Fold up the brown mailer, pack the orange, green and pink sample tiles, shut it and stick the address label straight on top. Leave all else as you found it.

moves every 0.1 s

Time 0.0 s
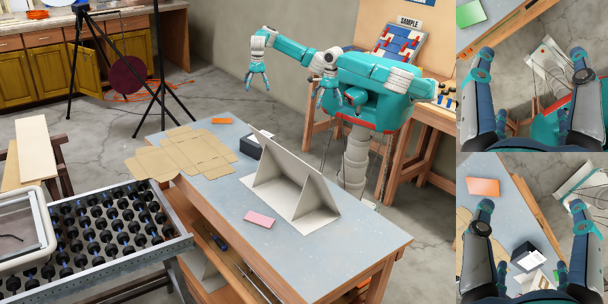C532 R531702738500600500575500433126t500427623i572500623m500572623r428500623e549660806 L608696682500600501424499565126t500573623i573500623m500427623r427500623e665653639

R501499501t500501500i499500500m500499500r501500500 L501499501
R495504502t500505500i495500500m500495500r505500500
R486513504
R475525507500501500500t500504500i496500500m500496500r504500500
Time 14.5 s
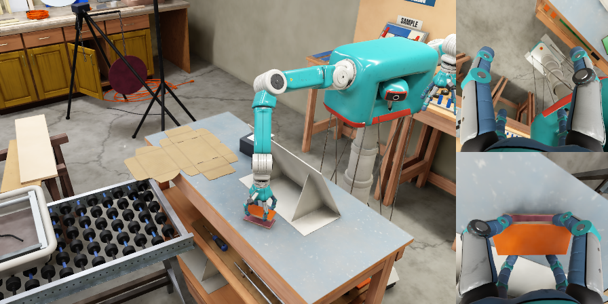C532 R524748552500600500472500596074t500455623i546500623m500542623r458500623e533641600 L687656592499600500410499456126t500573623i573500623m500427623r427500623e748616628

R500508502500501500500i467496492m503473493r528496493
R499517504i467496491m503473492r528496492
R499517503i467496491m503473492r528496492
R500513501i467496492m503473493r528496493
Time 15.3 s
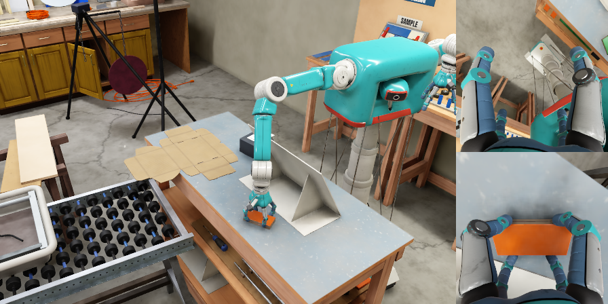C532 R524756552500600500473500596074t500455623i546500623m500542623r457500623e534648598 L687656592499600500410499456126t500573623i573500623m500427623r427500623e748616628

Ri467496492m503473493r528496493
Ri467496492m503473493r528496493
Rt500516497i475497495m502479495r522497495
Rt500506499i491499499m501493499r508499499
Rt500499500i501500500m500501500r499500500
Rt500498500i502500500m500502500r498500500
Rt500497500i503500500m500503500r497500500
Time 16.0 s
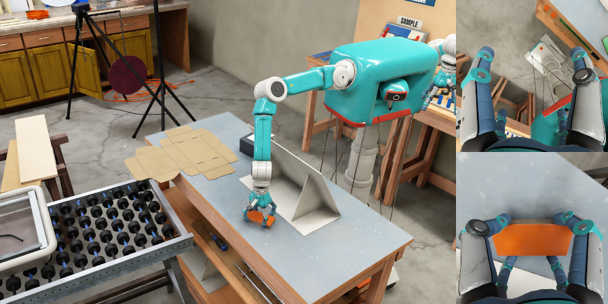C532 R524756552500600500473500596078t500452623i549500623m500544623r455500623e534648598 L687656592499600500410499456126t500573623i573500623m500427623r427500623e748616628

R500504501t500497500i503500500m500504500r496500500
R500505501t500491500i509500500m500513500r488500500
R500505501i509500500
R500505501t500495500i504500500m500508500r493500500
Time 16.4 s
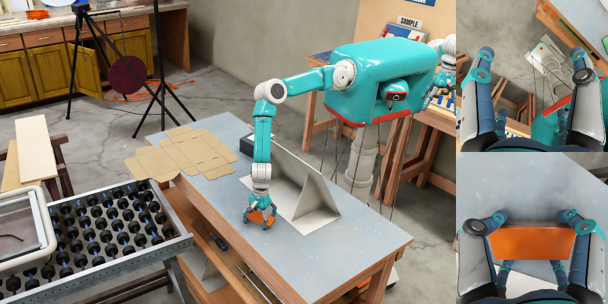C532 R524758552500600500472500596093t500445623i556500623m500551623r446500623e534649598 L687656592499600500410499456126t500573623i573500623m500427623r427500623e748616628

R500505502m500506500
R500505502t500501500m500506500
Rm500507500
Ri498500501
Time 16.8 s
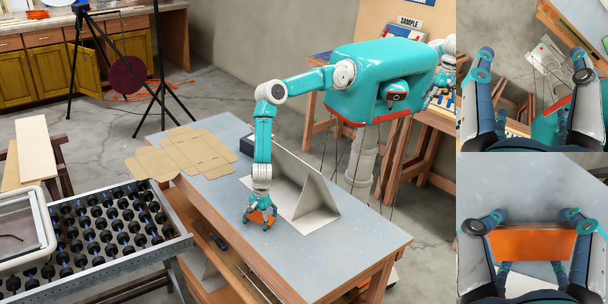C532 R524758552499600500473499596095t500444623i557500623m500552623r444500623e534650598 L687656592499600500410499456126t500573623i573500623m500427623r427500623e748616628

Rt500506500i494500501m500497501r504500500
R500502502m500495500r505500500
R499500502
Ri494500500m500494500r505500500
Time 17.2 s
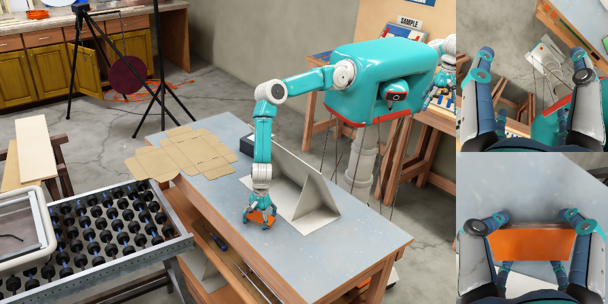C532 R524758552499600500472500596087t500450623i555500623m500550623r448500623e534650598 L687656592499600500410499456126t500573623i573500623m500427623r427500623e748616628

Rt500501500m500494500r505500500
Rt500501500i494500500m500494500r505500500
R501500501500501499500t500502500i494500500r505500500
Rt500503500i494500500m500495500r505500500
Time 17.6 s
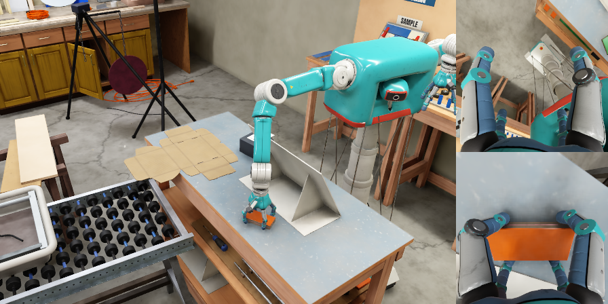C532 R524758552499600500473500596082t500451623i552500623m500546623r453500623e534649598 L687656592499600500410499456126t500573623i573500623m500427623r427500623e748616628

Ri494500500m500495500r505500500
Rt500499500i494500500m500495500r501500500
Rt500500501i497500500m500498500r502500500
R501500500t500510499i484500499m500486498r515500498
